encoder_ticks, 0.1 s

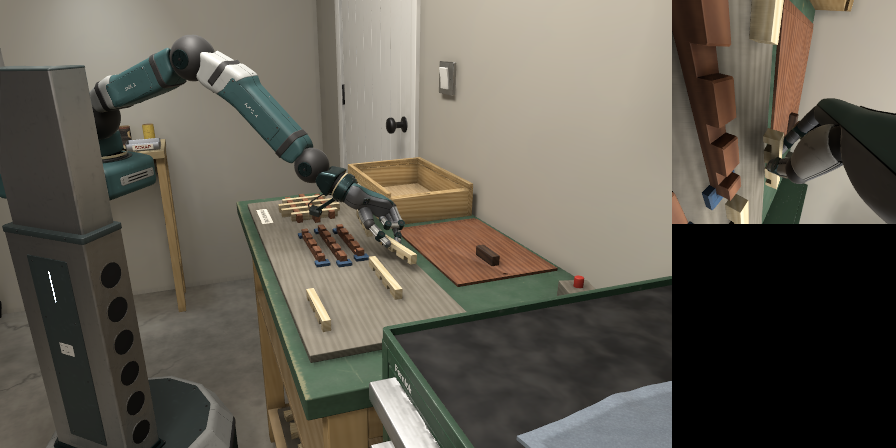R joints 88 60 75 -14 -67, 62 -776 49, -54 -58 -61, 76 -65 -5, 1, tips 15 35 124, 16 59 126, 6 44 69. Torso joints 662. Base. Camera -936 -1116 465, 85 40 -34, 41 -91 -4
3049,2735,2902,1884,1281,1,15,35,124,16,59,126,6,44,69,662,0,0,2048

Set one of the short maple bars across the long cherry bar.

3046,2672,3010,1818,1283,0,16,50,120,18,44,121,6,44,67,662,0,0,2048
